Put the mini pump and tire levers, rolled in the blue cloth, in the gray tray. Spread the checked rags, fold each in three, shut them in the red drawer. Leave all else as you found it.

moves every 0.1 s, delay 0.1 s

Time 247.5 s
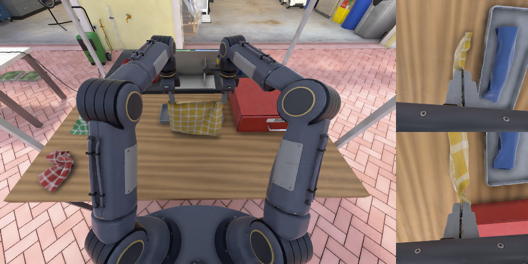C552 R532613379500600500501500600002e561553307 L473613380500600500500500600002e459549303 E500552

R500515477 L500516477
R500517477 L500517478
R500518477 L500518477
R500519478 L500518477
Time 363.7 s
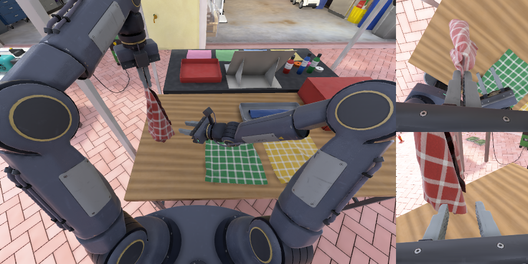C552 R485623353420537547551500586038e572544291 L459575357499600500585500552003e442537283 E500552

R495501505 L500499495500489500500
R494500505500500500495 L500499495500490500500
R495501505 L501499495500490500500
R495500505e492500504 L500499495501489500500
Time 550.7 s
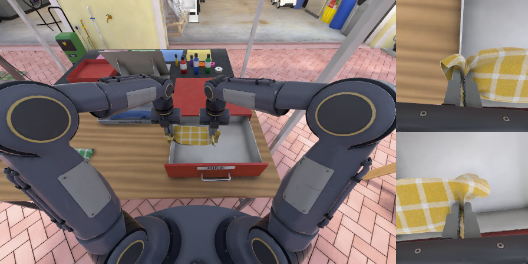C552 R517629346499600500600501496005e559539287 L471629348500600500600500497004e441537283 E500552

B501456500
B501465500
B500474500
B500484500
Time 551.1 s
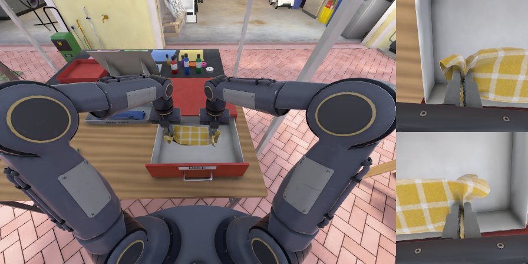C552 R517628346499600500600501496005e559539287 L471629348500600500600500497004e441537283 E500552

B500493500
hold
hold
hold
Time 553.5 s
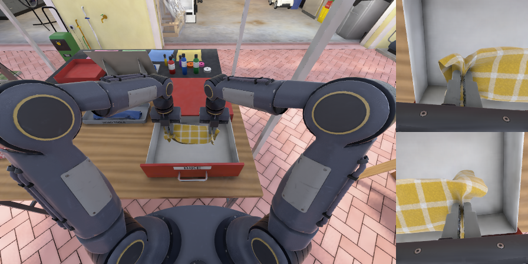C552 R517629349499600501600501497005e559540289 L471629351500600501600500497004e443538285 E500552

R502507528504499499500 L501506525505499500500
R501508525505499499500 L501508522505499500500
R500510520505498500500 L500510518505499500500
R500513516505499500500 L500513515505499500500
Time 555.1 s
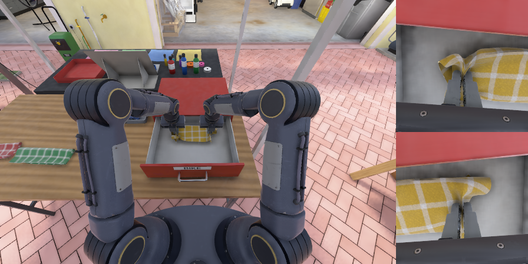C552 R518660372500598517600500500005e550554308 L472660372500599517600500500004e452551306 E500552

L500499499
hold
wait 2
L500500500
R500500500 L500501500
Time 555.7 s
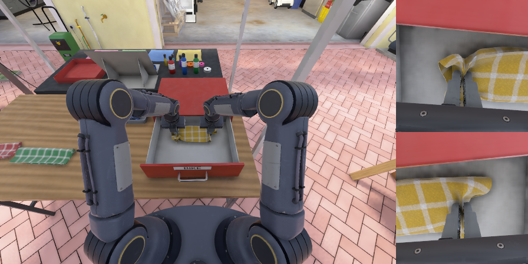C552 R518660373500598518600500500005e549554309 L472660373500598517600500500004e452551306 E500552

R499502501 L500502500
R499503501 L501503501
R499503501 L501503501
R499503501 L501503501
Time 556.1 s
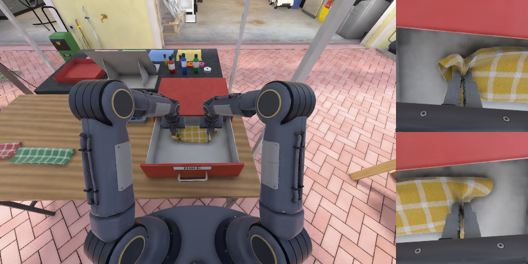C552 R518661373500598518600500500005e549555310 L472661373500598517600500500004e453552307 E500552

R498504500 L501503500
R498504500 L501504500
R499503500500499499500 L501504500
R499503501 L501504501
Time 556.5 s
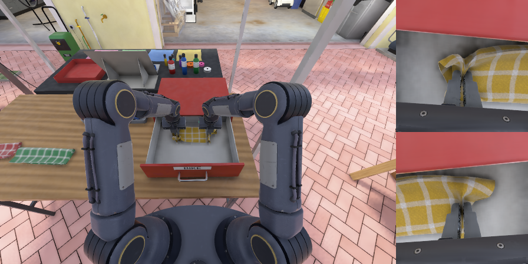C552 R517663374500598518600500500005e548556311 L473663374500598517600500500004e453553308 E500552

R499503501 L501503501
R500503500 L501503501
R500504500 L501504500
R500504500 L500504500
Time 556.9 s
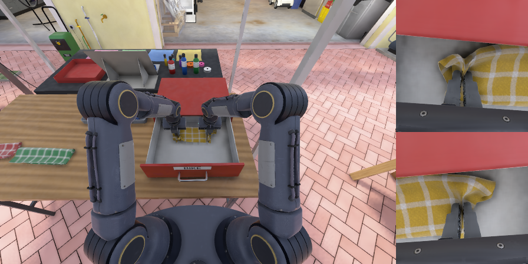C552 R517664374501598517600499501005e547557312 L473665374500598517600500500004e454554309 E500552

R500504501 L500504500
R500503500 L500503500
R500504500 L500503500
R500504500 L500504500
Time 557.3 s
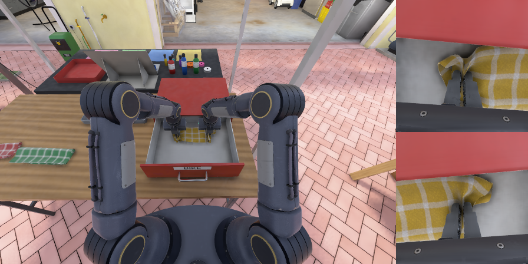C552 R517666375501598518600499501005e547558312 L473667375500598517600500500004e454555310 E500552

R500504500 L500505500
R500504500 L501504500
R500499499 L500499499
hold
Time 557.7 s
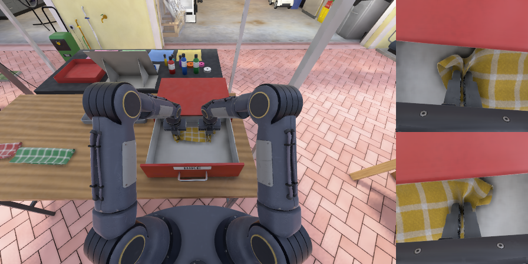C552 R517668376501598518600499501005e546559314 L473668375500599517600500500004e455556311 E500552

hold
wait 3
R501500499
R502500499500500501500 L498500500500500499500
R504501499500500502505 L496501500500500498510
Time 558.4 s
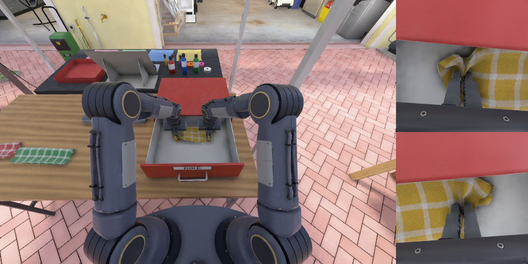C552 R517667375501598517600499501005e547559313 L473668375500598517600500500004e454556311 E500552

R505501499 L496501499500500499506
R505500499500500501510 L496501499500500500511
R504500499 L496500499
R503500500500500500513 L496500499500500500506
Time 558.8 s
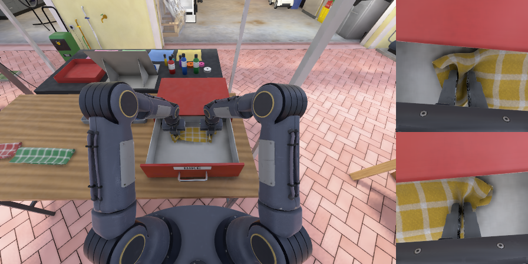C552 R519668375499598517600501501008e549559313 L472668375501599517600499500014e453556311 E500552

R502500500 L496500499
R503500499500500500505 L497500499500500500506
R503500499 L497500499
R503499499500500500505 L496500499500500500505
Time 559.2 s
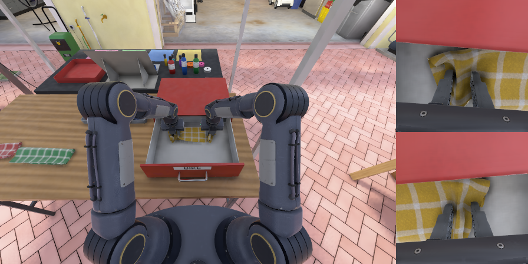C552 R520668375499598517600501501026e550559313 L470668375501599517600499500025e452556311 E500552

R503500499 L496500500
R504500499500500500505 L496500500501500500506
R504500499 L496500499
R503499499500500500505 L496500499500500500505
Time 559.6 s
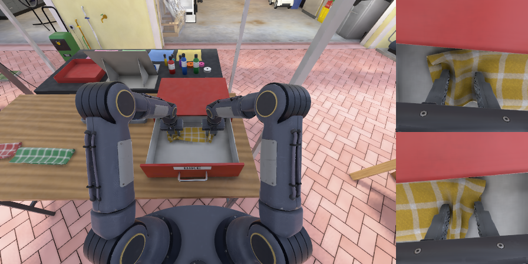C552 R521668375498599517600501501036e551558313 L469668375501598517600499500036e451555311 E500552

R503500499 L496501499
R503500499500500500505 L497501499500500500505
R503500499 L496500499
R503499499 L496500499
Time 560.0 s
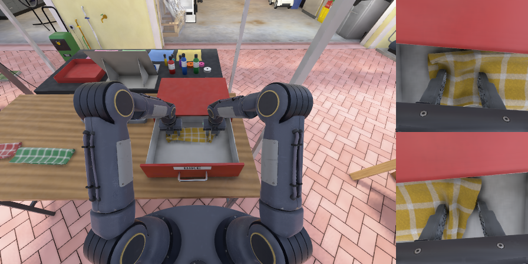C552 R522668375498599517600502501046e552558313 L468668375501598517600499500046e450555311 E500552

hold
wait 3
R501500500
hold
hold
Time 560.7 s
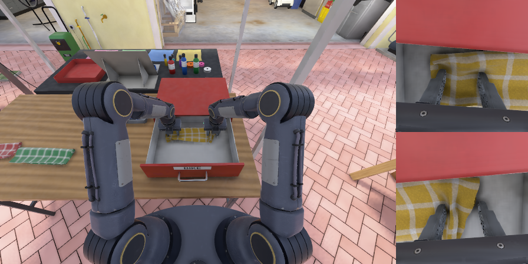C552 R523668375498599517600502501046e552558313 L467668375501598518600498500046e450555311 E500552

R501500499
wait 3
R500497499499500500500
R500494499498500501500
R499492500497500501500
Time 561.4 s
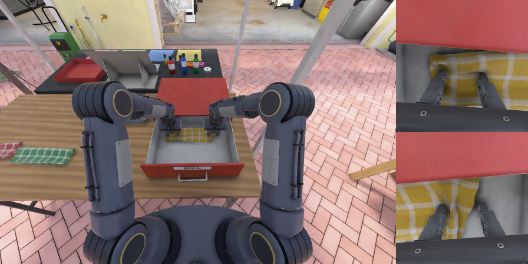C552 R523667375498599516600502501046e552558313 L467668375501598518600498500046e450555311 E500552

R499492500496500502490
R496494499497500502500
R495497499498500501479
R494499499
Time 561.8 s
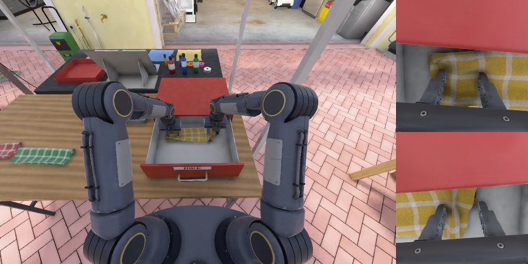C552 R522665375495599511600505500042e554559313 L467668375501598518600499500046e450555311 E500552

R494500499
R497503499
R499506499
R500507499
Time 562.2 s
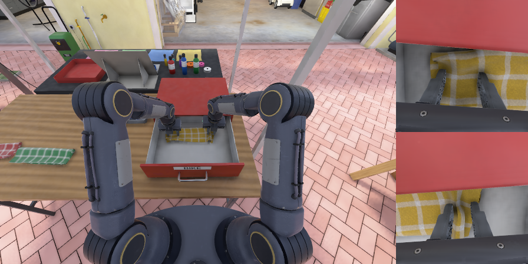C552 R521666375496599511600504500025e553559314 L467668375501598518600499500046e450555311 E500552

R500505499
R500503499
hold
hold
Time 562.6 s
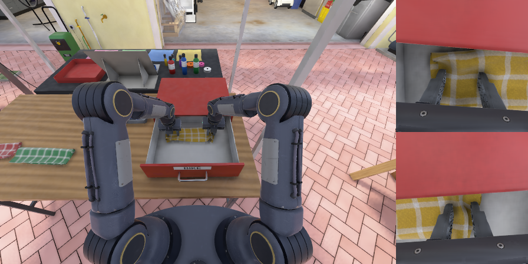C552 R520667375495599511600505500025e553560315 L467668375501598518600499500046e450555311 E500552

hold
hold
hold
hold
R501501499
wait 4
R500501499
R501501499500500500504
R502501499
R503501498499500500509
R504501499
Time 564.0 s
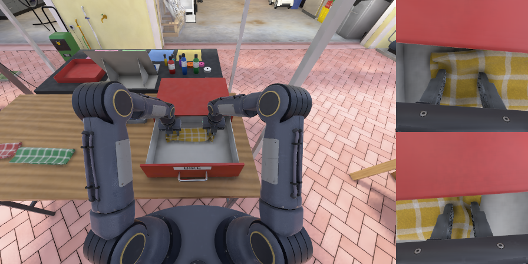C552 R521668375495599511600505500025e553560315 L467668375501598518600499500046e450555311 E500552

R503501499500500500504
R503501499
R503500499500500500504
R504500499
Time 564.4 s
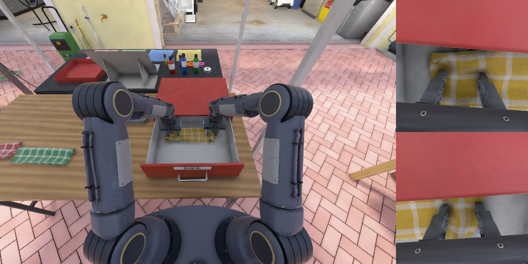C552 R522668375495599511600505500038e554561315 L467668375501598518600499500046e450555311 E500552

R503501499500500500504
R503501500
R503501500500500499505
R504501499
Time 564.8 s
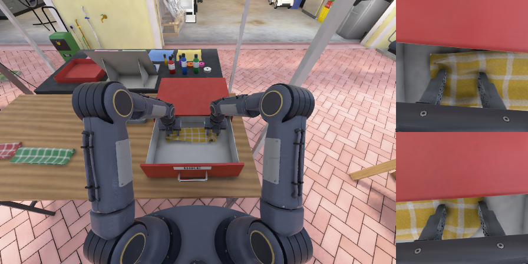C552 R523668375495599511600505501046e555561315 L467668375501598518600499500046e450555311 E500552

R503501499500500500504
R504501499
R503501499500500500504
R504501499
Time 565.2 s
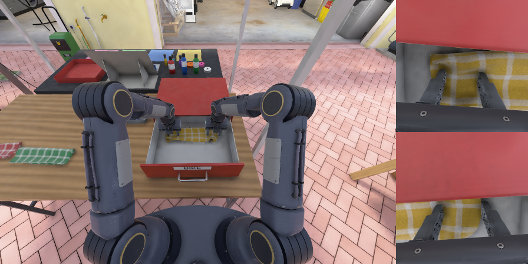C552 R524668375495599511600505501055e555561315 L467668375501598518600499500046e450555311 E500552

hold
hold
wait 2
R501500499 L500500498
R501498499 L500499496
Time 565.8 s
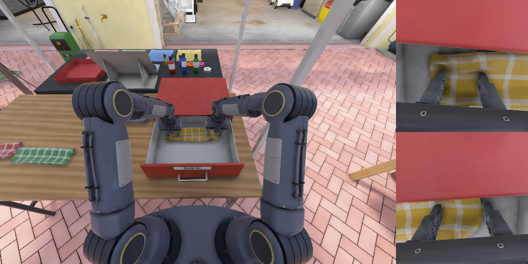C552 R525668375495599511600505501059e556560315 L467668375501598518600499500046e450555311 E500552

R501496499 L499499493
R501493499 L499498490
R500491499 L500498487
R500490498 L501499485
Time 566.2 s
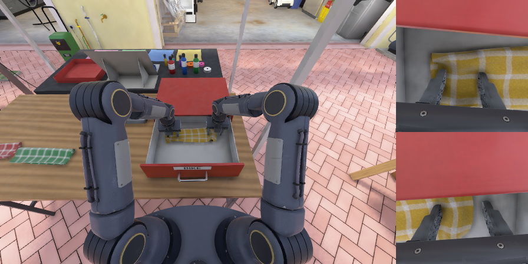C552 R525667375495599510600505501059e556560314 L467668373501598517600499500046e450554309 E500552

R500489497 L500499484
R500489497 L500499485
R499488496 L500497487
R499487494500500500494 L500495490
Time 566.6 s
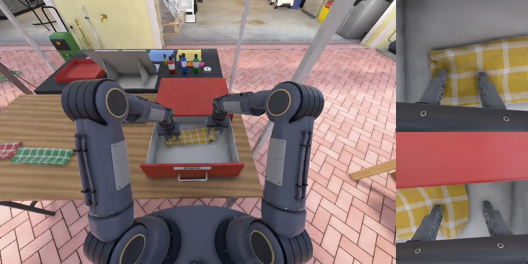C552 R525663375495599511600505501059e557558312 L467667367501598518600499500046e449551306 E500552

R499485489 L500487493
R498483485500500500491 L500480495
R498481483 L500475494499500500500
R499480483499500499500 L500474493498500500500
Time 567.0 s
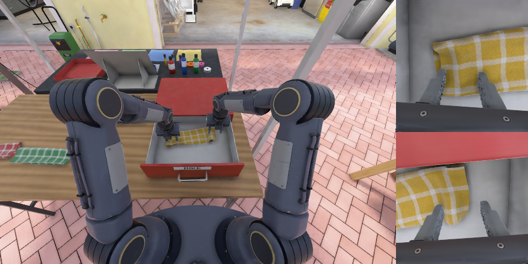C552 R525657371495599511600505501050e558553308 L467663364501598518600499500046e448548302 E500552

R499479482498500498500 L501473492496500500500
R498477482497500498500 L501471491494500500500
R498476482496500498500 L500470490493500500500
R499474482496500498497 L500469488493500500500
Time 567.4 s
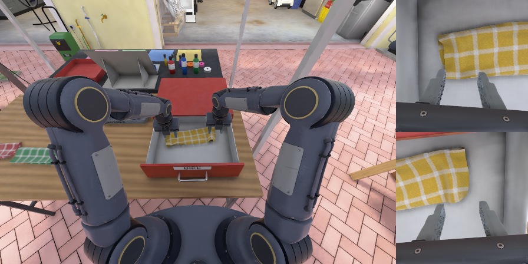C552 R524648364497600508600503500050e558548301 L467652361501599512600499500046e446544296 E500552

R499472481496500498500 L500466487494500501500
R498472481496500498500 L500466486494500501500
R498477485496500499500 L500471489495500501500
R499483489497500499500 L501479492496500500500
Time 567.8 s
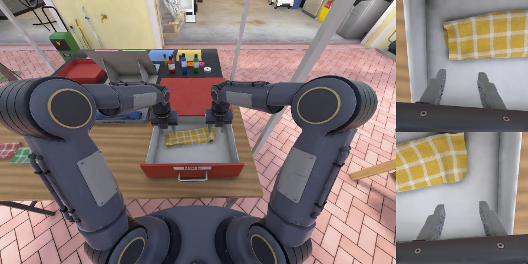C552 R524638357500600503600500500050e559543295 L467638356501600504600499500046e443540290 E500552

R500491494 L501489495
hold
hold
hold
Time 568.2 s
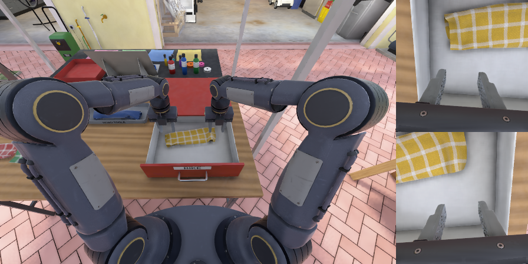C552 R523633354501600500600499500047e560542292 L467633354501600500600499500046e442539288 E500552

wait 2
R498507504503500500500 L502507503503500500503
R494516510506500500503 L505516507506500500507
R491525516509500501500 L507525510509500500500
R490529520512500501504 L508530512512500500504
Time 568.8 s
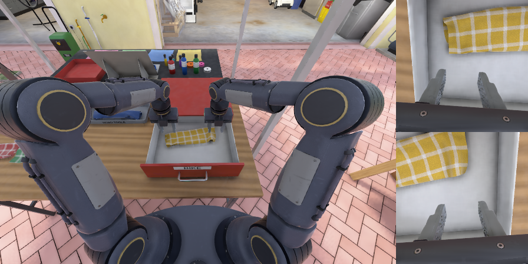C552 R522636356501600504600499500047e559543294 L468636356501600504600499500052e443540289 E500552

R490530520513500501500 L509531513513500501500
R491528518514500501500 L508528512513500501504
R494526514513500501500 L506526510513500500500
R496523510511500500500 L504523507511500500500
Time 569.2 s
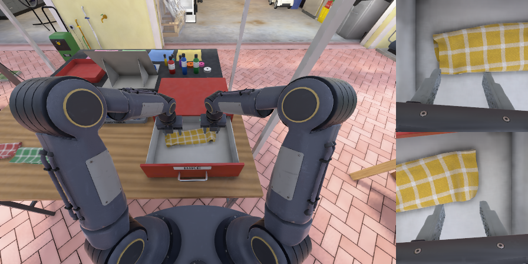C552 R518649364499598521600501500051e553545298 L471649361500598521600500500060e448541293 E500552

R498521508507500500500 L502522504507500500500
R499520506 L502520503
R500519504 L501519502
R500517503 L501518502
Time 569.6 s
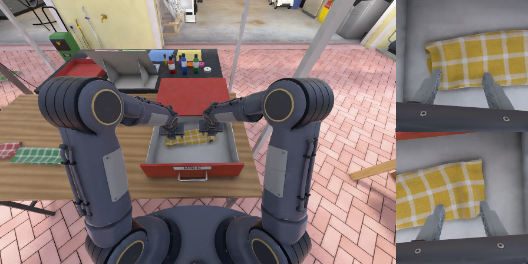C552 R517658368499595531600501500051e548548302 L472658364500595531600500500060e454544297 E500552

R500516502 L500516501
R500514501 L500513500
R500510500 L500509500
R500505500 L500506499
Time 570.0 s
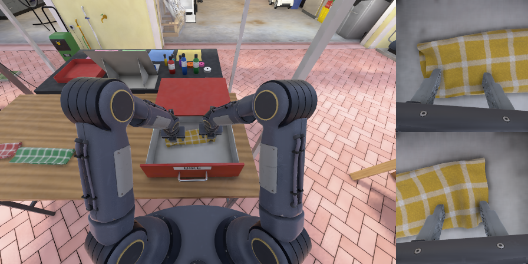C552 R517665369499595531600501500051e545551306 L473665365500595531600500500060e456547301 E500552

R500502499 L500503499
hold
hold
hold
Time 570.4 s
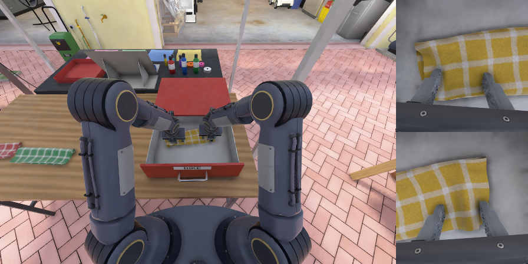C552 R517667370499595531600501500051e544552306 L472667365500595531600500500060e457548302 E500552

hold
R500500500 L500500499
R500501500 L500501499
R500501499
R500501499 L500501499
L500502499
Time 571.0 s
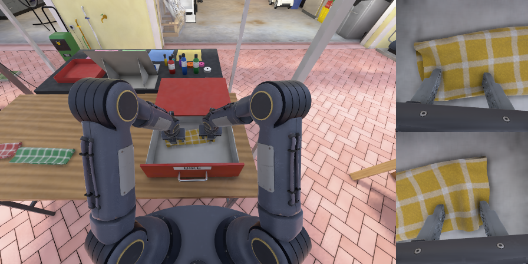C552 R517667370499595531600501500051e544553307 L472667365500595531600500500060e457548302 E500552

hold
R500500499 L500502499
R501501500500500500504 L500502501
R501501502 L500501504
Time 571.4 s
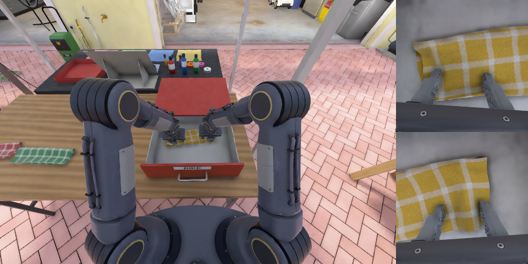C552 R517668370499595531600501500051e544553307 L472668365500595531600500500060e458548303 E500552

R502501504500500500506 L500501508
R502501504 L500501509
R502501503500500500509 L500501509
R502501503 L501501509
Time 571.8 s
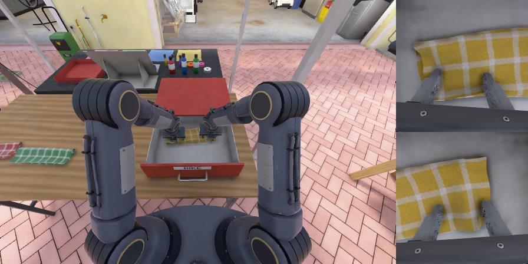C552 R518668372499595531600501500059e544553308 L472668368500595531600500500060e457549304 E500552

R502501504 L501500508
R503501504 L500500508
R503501504500500500505 L500501509
R502501503 L500501508
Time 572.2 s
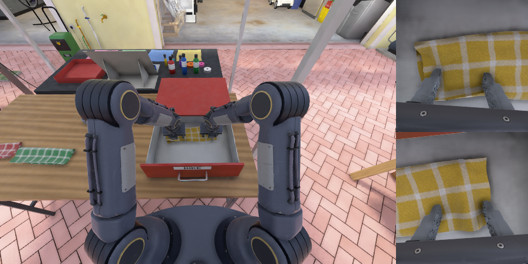C552 R518668373499595531600501500064e545554309 L472668371500595531600500500060e457551306 E500552

R502501504 L500501508
R502501504 L500500508
R502500504500500501505 L501501509
R502501503 L501501509
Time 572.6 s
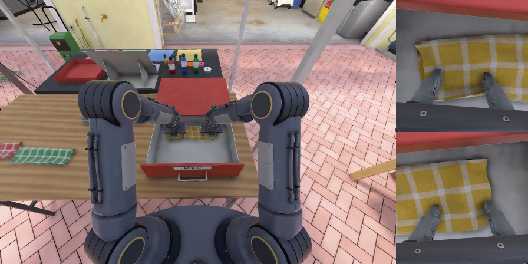C552 R519668375499595531600501500069e546555310 L472668375500595531600500500060e456552308 E500552

R502501504 L500500508
R502501504 L500501508
R502501503 L500501507
hold
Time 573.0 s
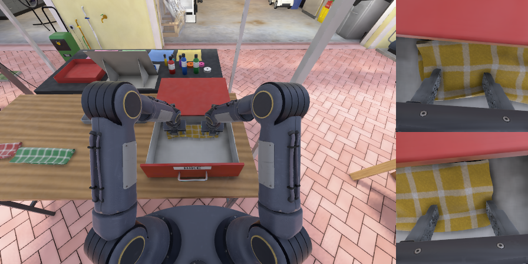C552 R520668377499595531600501500069e547556311 L473668379500595531600500500060e456554310 E500552

R501501499500500500503
hold
hold
hold
hold
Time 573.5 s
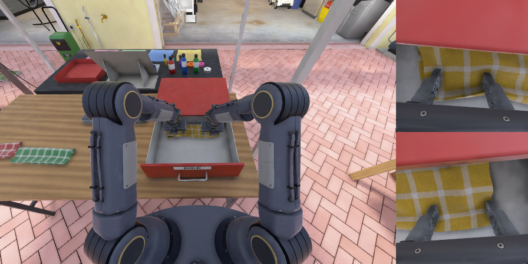C552 R520668377499595531600501501072e547556311 L473668379500595531600500500060e456555310 E500552

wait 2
R500498499 L500498499
R500494498 L500494498
R500489496 L501489497
R500484494500500500495 L501484494500500500497
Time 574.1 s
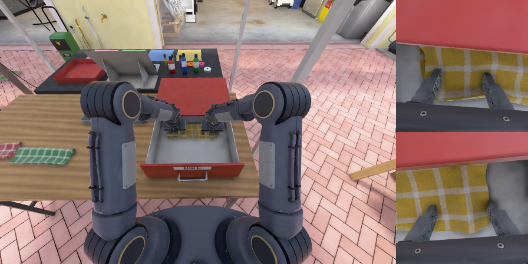C552 R520667377499595531600501500072e547555310 L472667379500595531600500500060e455554309 E500552

R500482491499500500497 L500482491499500500500
R500480489497500500492 L499480488497500500495
R501478485495500500500 L498478484495500499500
R502476482494500499492 L496476480494500499497
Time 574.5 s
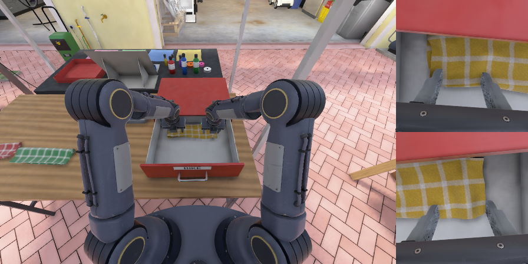C552 R520659373499596528600501500067e550551306 L472659375500596528600500500055e453550305 E500552

R503475478493500499500 L494475476493500500500
R502474476493500499495 L494474474493500500500
R503474476493501500500 L495474473493500500500
R502475475493500500497 L495475473493500500496
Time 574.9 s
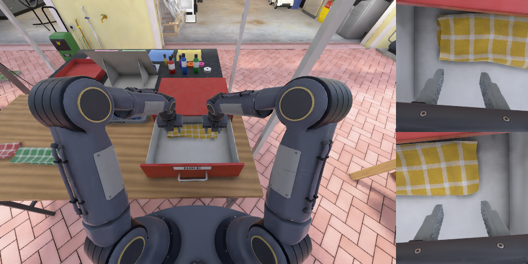C552 R521650366500598520600500500054e554546300 L470650367500598520600500500052e447544297 E500552

R503476474492500500500 L495476473492500500500
R503477474492500500496 L496477473492500500500
R503478474492500500500 L496478473492500500500
R503479474492500500500 L497479474492500500500
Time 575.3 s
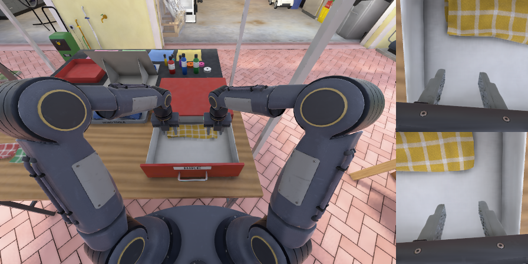C552 R522639355500600509600500500047e559542293 L468639355500600509600499500048e443540289 E500552

R502483478493500500500 L497483478493500500500
R502488484495500500500 L498488484495500500497
R501494491 L499494491
hold
